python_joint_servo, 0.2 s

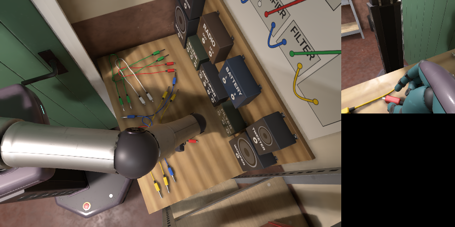R joints 27 87 28 65 144 -90 65, 402 -134 27, -42 -49 -76, -76 65 0, 12, tips 15 28 124, 15 66 125, 6 44 74, -10 40 66, -21 39 60. Torso joints 839. Base. Camera 404 -234 892, 15 27 -95, 92 -38 4
arm.servo_j([0.471, 1.522, 0.485, 1.142, 2.519, -1.563, 1.126])
arm.gripper.move(0.012)
arm.move_thumb(0.015, 0.028, 0.124)
arm.move_index(0.015, 0.066, 0.125)
arm.move_middle(0.006, 0.044, 0.074)
arm.move_ring(-0.010, 0.040, 0.066)
arm.move_little(-0.021, 0.039, 0.060)
torso.move(0.839)
base.move(0.000, 0.000, 0.000)

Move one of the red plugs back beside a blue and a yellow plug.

arm.servo_j([0.472, 1.550, 0.478, 1.123, 2.510, -1.551, 1.119])
arm.move_thumb(0.015, 0.027, 0.124)
arm.move_index(0.015, 0.067, 0.125)
arm.move_middle(0.006, 0.043, 0.074)
arm.move_little(-0.020, 0.039, 0.060)
